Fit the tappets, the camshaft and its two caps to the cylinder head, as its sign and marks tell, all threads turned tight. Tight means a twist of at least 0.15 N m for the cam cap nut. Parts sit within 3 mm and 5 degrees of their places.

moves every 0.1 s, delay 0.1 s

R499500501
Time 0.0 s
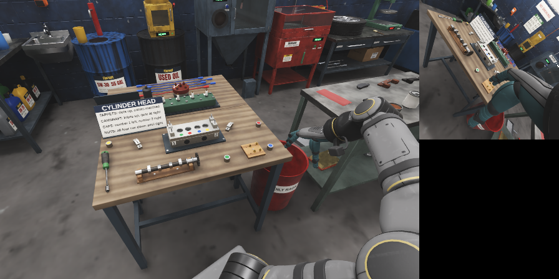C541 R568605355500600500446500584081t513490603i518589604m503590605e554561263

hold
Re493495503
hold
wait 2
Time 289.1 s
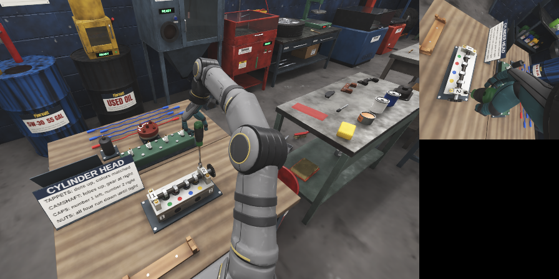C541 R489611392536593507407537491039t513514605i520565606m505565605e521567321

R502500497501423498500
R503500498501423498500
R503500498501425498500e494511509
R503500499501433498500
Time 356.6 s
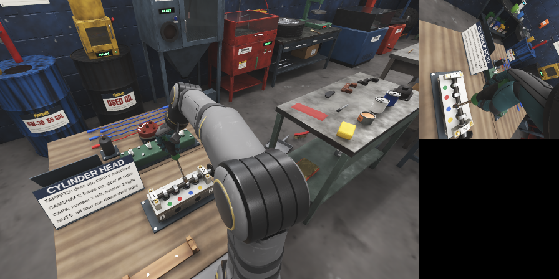C541 R473608365521598503409518538022t513521604i521556605m506556606e518547284

R463502475499475493500
R463503474499475492500
R463503474499475492500
R464503473498475492500t504529489m499484493
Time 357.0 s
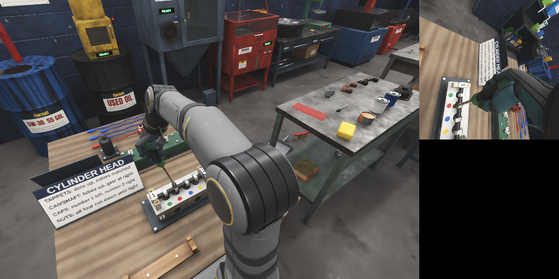C541 R462609357527596508404526513022t513521604i521556605m506556606e516548287

R465503473498475493500
R466503473498475493500e492504516
R468504473498474493500
R472504475499475493500
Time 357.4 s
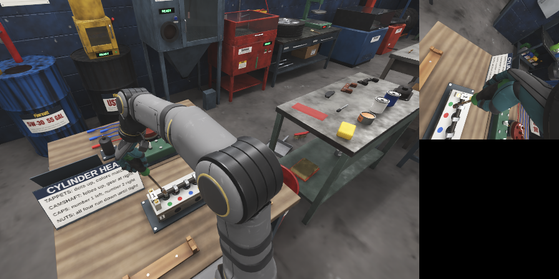C541 R445612350532594514407534487022t513521604i521556605m506556606e507551291

R476504477499477493500
R480504480499480494500
R483504484499485495500
R486506488
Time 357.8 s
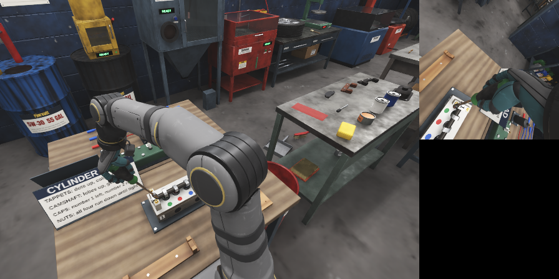C541 R438613343534591521415540465022t513521604i521556605m506556606e504552296

R490507492
R494506495
hold
hold
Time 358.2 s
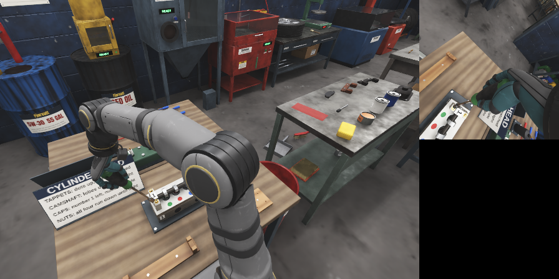C541 R435615341535591523418541461022t513521604i521556605m506556606e502554298

hold
hold
R502503502501499501500
R504506503502499501500
R505508504503499501500
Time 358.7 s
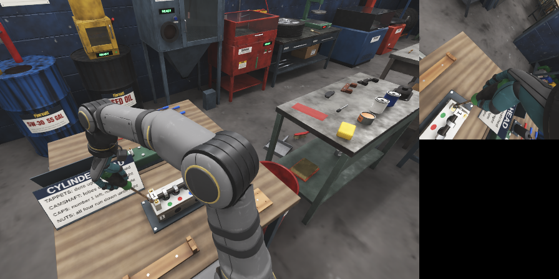C541 R435616340535591523418541460022t513521604i521556605m506556606e502554298

R504509504
R503508503
R502507502
R503505502
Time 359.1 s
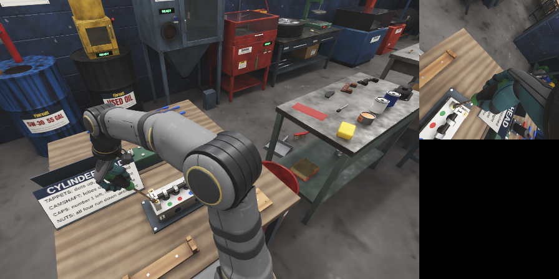C541 R441617340534591526418542460022t513521604i521556605m506556606e509552296

R504502503
R507500505499501502500
R510498507498502504500
R513496509498506507500
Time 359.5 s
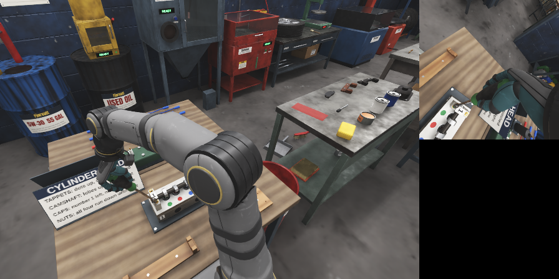C541 R437620342533591525418541461022t513521604i521556605m506556606e503553297

R516495510498510510500
R517495511498514512500
R517496512498518513500
R514498510500524512500
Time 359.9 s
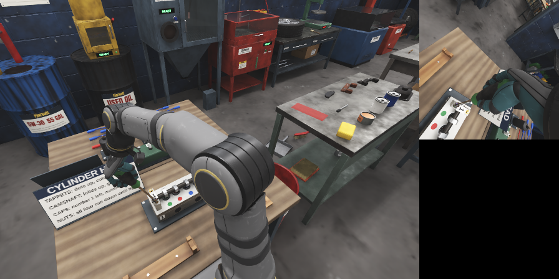C541 R446617343527594521412533466022t513521604i521556605m506556605e512550293

R510499507503530510500
R507500504505535508500
R505501503506537507500
R504501503506538507500
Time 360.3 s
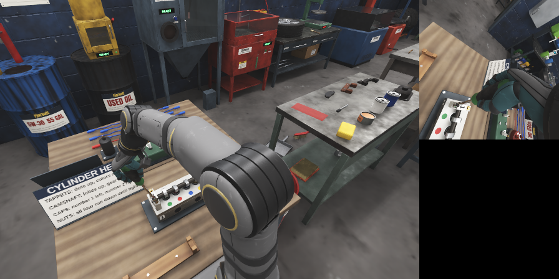C541 R449616345521597516403522493022t513521604i521555605m506556605e515548285

R504501503506538507500
R504501503506539507500
R503501503505539506500
R503501503505539506500
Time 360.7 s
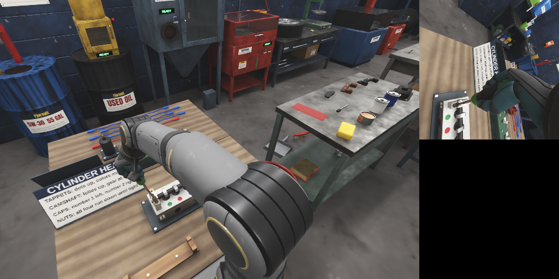C541 R450616346520597514407514533022t513521604i521555605m506556605e516547276

R503501503505539506500
R503501503506539506500e492502483
R504501503505538506500
R506501505502534507500
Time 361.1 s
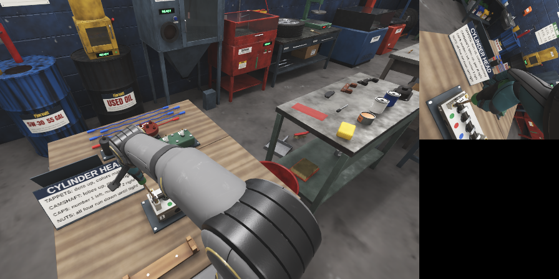C541 R451615346519598511427506568022t513521604i521555605m506556605e516547271

R510500507499528509500
R513500509497524510500
R514500510496520510500t503529488i498487496
R514500510495511509500
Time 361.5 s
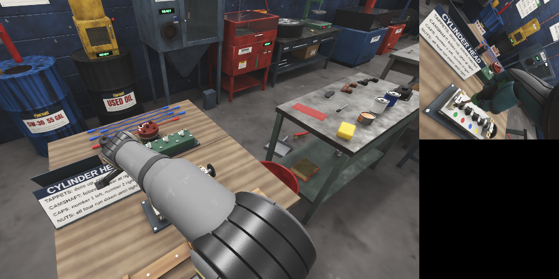C541 R453615348514599507452500588022t513521604i521555605m506556605e514548268

R513500509495500508500
R510500507496485506500
R506501504497474504500
R503501503498466502500
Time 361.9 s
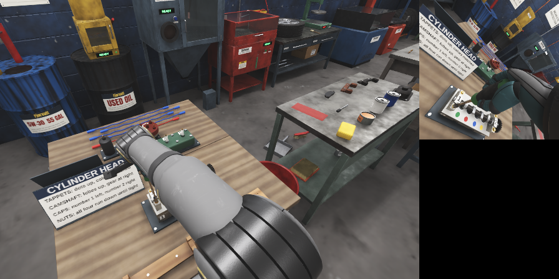C541 R457615350505600501457501590022t514521604i521555605m506556605e515548267

R501502502499464501500
R500504502500467500500
R500505501500473500500
R500503501501482500500
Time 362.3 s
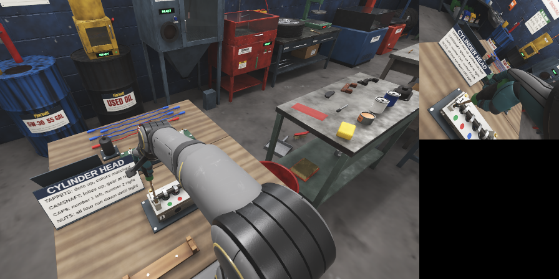C541 R457615350503600501428502570022t514521604i521556605m506556605e518547271

R500501501500490500500
hold
R500500501
hold
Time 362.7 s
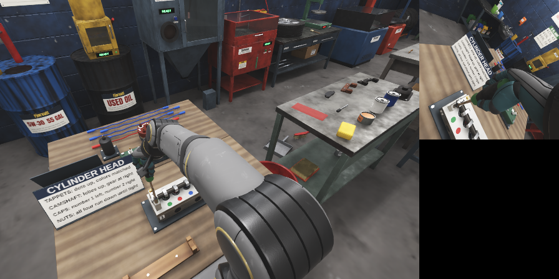C541 R457616350503600502418501558022t514521604i521556605m506556605e519547273

hold
Rt502522492i498490497m499488495
Rt500508498i499496499m499496498
R501501501t500499500i500501500m500501500
Rt500499500
Rt500499500i500502500m500502500
Rt500499500i500502500m500502500
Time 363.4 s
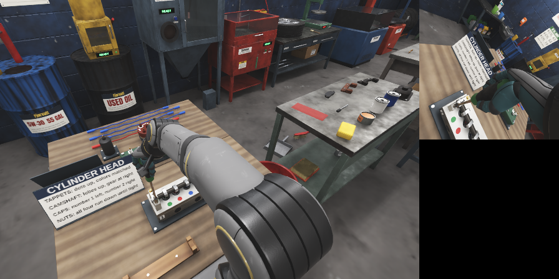C541 R457616350503600502418501557026t514519604i522557605m506557606e519547273

Rt500496500i500506500m500506500
Rt499493500i499508500m500508500
Rt499495500i499506500
Rm499503500
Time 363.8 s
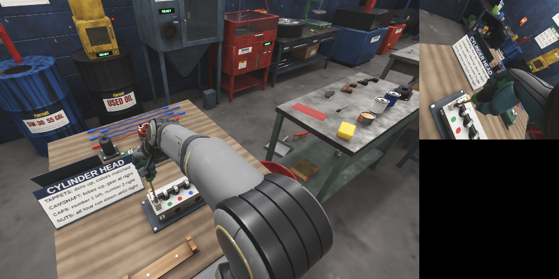C541 R457616350503600502418501557037t513514604i521564605m506564606e519547273

hold
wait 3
R500499500500499500500
R500497501500493500500
R500494501500484501500
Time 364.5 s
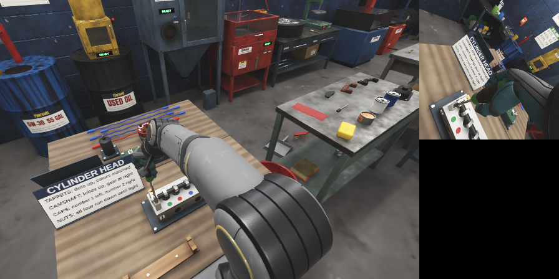C541 R457616350503600502418501557040t513513604i521565605m505566606e519547273

R500491501499467501500
R500488501498450500500
R499486501498435497500
R498485501499427493500
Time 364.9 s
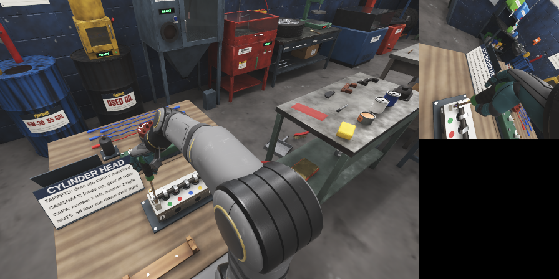C541 R457613350503600501403502525040t513513604i521565605m505566606e518547278

R499486501501423489500
R500489500504422486500
R501492499508422485500
R501495498512423486500
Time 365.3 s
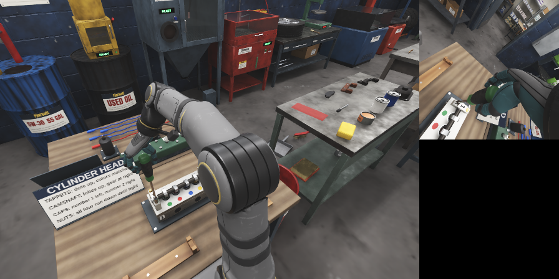C541 R451611351511599509416514448040t513513604i521565605m505566606e507552295

R501496498516427488500
R501498498517435491500
R501498498513453494500
R501499499507473497500
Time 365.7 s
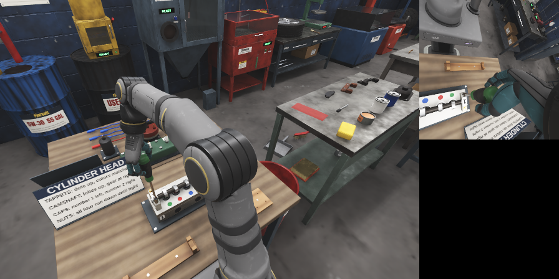C541 R451610351507594533476534409040t513513604i521565605m505566606e502555301

hold
hold
hold
hold
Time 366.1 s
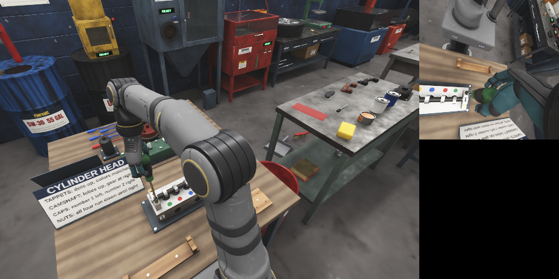C541 R451610351503593538491538408040t513513604i521565605m505566606e501555301

hold
hold
R500500501500502500500t500503500i499498500m500497500
R500500501500506500500t500506500i499495500m500494500
R500500501500516500500
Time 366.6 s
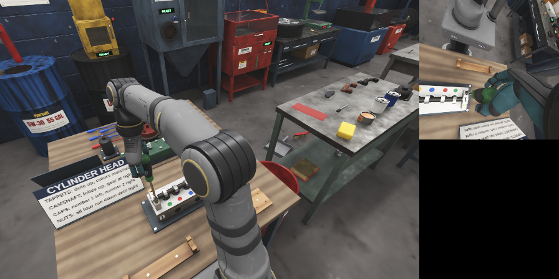C541 R451610351504593538491538408038t513514604i520565605m505564606e501555301

R499500501500529500500t500505500i500495500m500494500
R498500501500547500500t500503500i500499500m500499499
R498500502500562500500t501509498i500497499m500497498
R498500502500573500500t501515497i499495499m500495498
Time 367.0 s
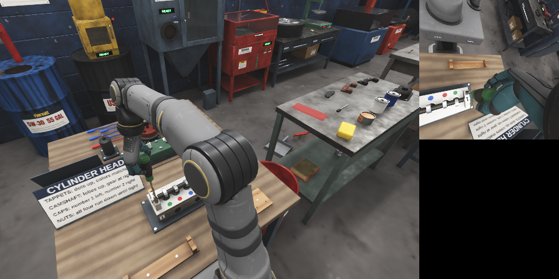C541 R451610351516593535461538416033t512516605i520562605m505561605e502554300

R498500503500578500500t502515497i499493499m500494498
R498500504500580500500i499492499m500492498
R499500505500580501500t502514497m500491498
R500500505500580501500
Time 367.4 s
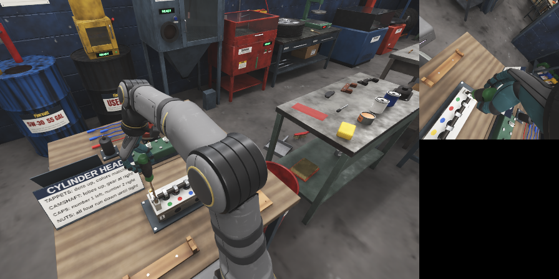C541 R457608350536592513413538470030t513518604i520561605m505561605e510551295

R501500505500580500500
R502500504500580500500
R502500504500580500500
R503500504501581500500
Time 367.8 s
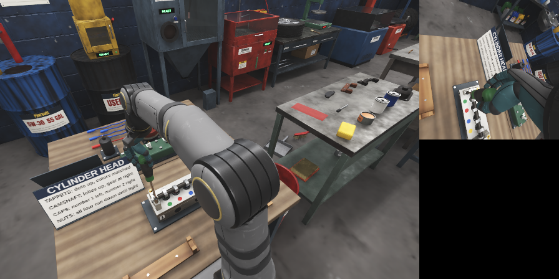C541 R457608350533592481420538545030t513518604i520561605m505561605e512549289

R503500503500581500500
R504500502500581500500
R504500501500581500500
R504500501500581500500
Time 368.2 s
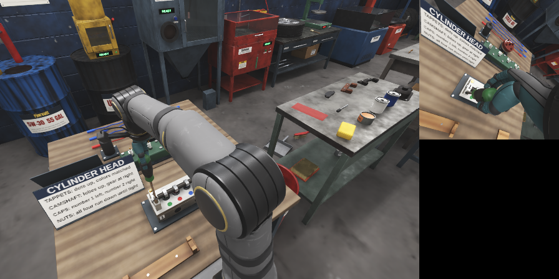C541 R457608350508592463481538590030t513518604i520561605m505561605e513548286

R504500500500581500500
R504500499500581500500
R503500499500581499500
R503500498500581499500
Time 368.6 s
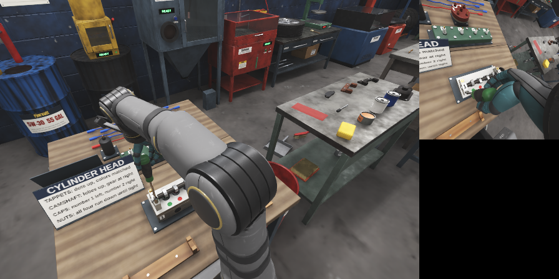C541 R457608350477592470556538573030t513518604i520561605m505561605e510549287

R502500497500581500500
R502500497500581500500
R501500497500579500500
R500500497500569500500
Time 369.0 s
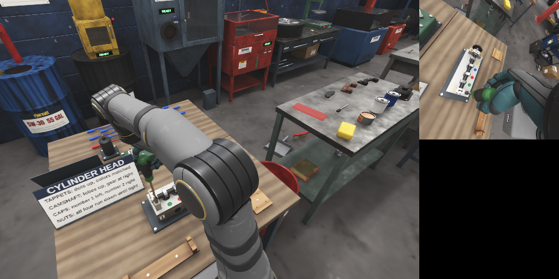C541 R457608350462592498592538506030t513518604i520561605m505561605e506551291

R499500498500556500500
R499500499500537500500
R500500500
hold
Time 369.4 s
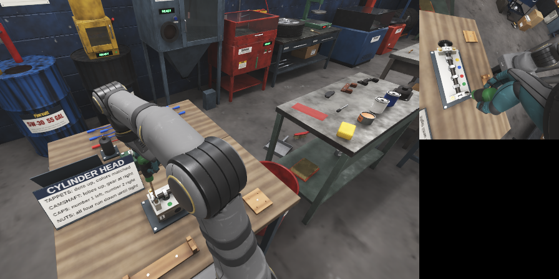C541 R457608350467593519581538455030t513518604i520561605m505561605e503552294

hold
hold
hold
R500500501500498501500t502511498i499495499m500494498
R500500501500495501500t501504500i500498500m500498500
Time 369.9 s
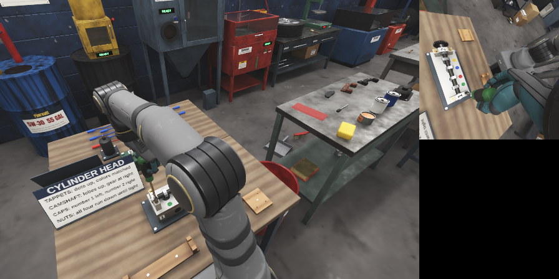C541 R457608350468593520579538451030t513518604i520561605m505561605e503552294

R501500502500484500500t500499500i500501500m500501500
R501500502500471500500t500499500i500501500m500502500
R501500503500454500500t500498500i500502500m500503500
R501500504500440500500t500498500i500502500m500503500
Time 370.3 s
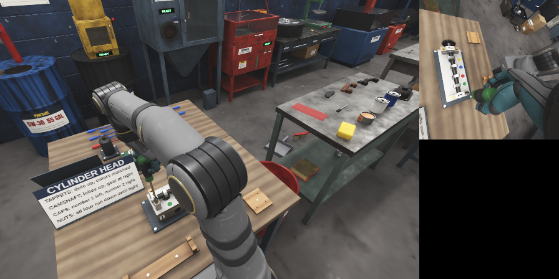C541 R451610352465593514586538466034t513516605i520563605m505562605e497554295

R501500504500430500500t500498500i500503500m500503500
R500499504500425500500t499498500
R499499503500423500500i500501500
R498499504500423500500
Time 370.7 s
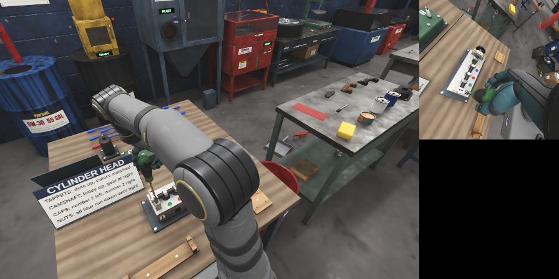C541 R451610352464592487587538531039t513514605i520565605m505565605e500552292

R498500503500422500500
R498500503500422500500
R498500502501422500500
R497499501501423500500
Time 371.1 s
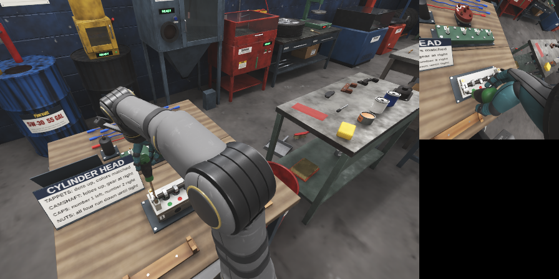C541 R457609351485592464536539585040t513513605i520565605m505565605e510549287

R497500501501423500500
R497500500501423500500
R498500500501422500500
R498499499501422500500
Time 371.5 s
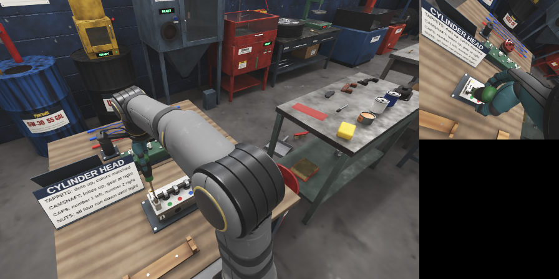C541 R457609350516592465462538584040t513513605i520565605m505565605e512548286

R498499498500422500500
R498500498500422500500
R499500498500422500500
R500500498500422501500
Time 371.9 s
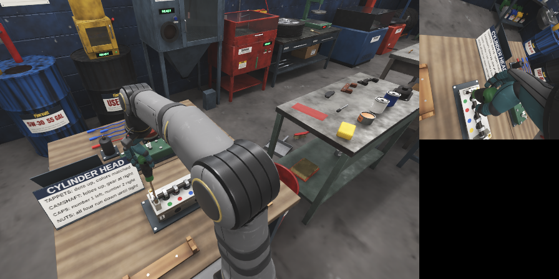C541 R457609350537592488413539530040t513513605i520565605m505565605e512549289

R501500497500422501500
R502500497500423501500e496507520
R502500498500423500500
R503500499500423500500
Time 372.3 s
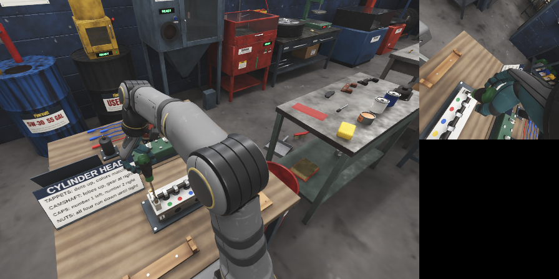C541 R451610351533592518418538457040t513513605i520565605m505565605e504552295

R503499499499422500500
R504499499499422500500
R504499499499422500500
R504500500500424500500
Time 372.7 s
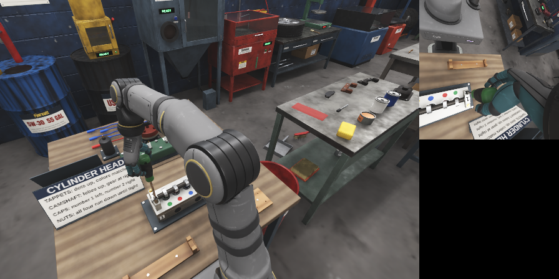C541 R451610351509592537476538411040t513513605i520565605m505565605e502554300

R503500501500433500500
R503500501500445500500
R502500501499464500500
hold
